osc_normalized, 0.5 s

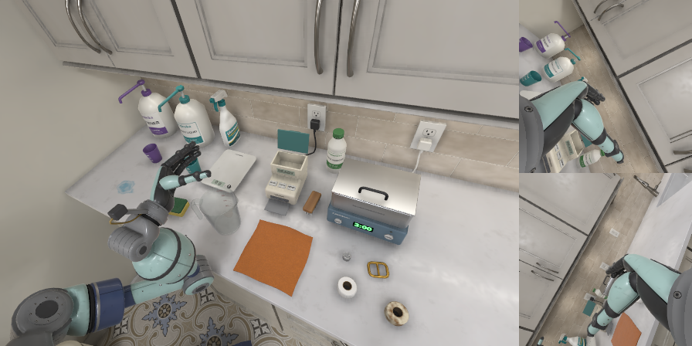R 529 -79 1241, 7 100 6, 99 -7 -10, 96, tips 15 -12 123, 21 106 124, 4 106 125, -13 107 122. L 466 401 1308, 97 17 15, 16 -99 5, 96, tips 15 12 123, 21 -106 124, 4 -106 125, -13 -107 122. Camera 536 -44 1680, 9 68 -73, 95 -29 -15

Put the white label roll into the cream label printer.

[0.003, -0.002, 0.256, 0.000, 0.000, 0.000, -1.00, 0.000, 0.000, 0.000, 0.000, 0.000, 0.000, 0.000, 0.000, 0.000, 0.000, 0.000, 0.000, 0.002, 0.005, 0.260, 0.000, 0.000, 0.000, -1.00, 0.000, 0.000, 0.000, 0.000, 0.000, 0.000, 0.000, 0.000, 0.000, 0.000, 0.000, 0.000]
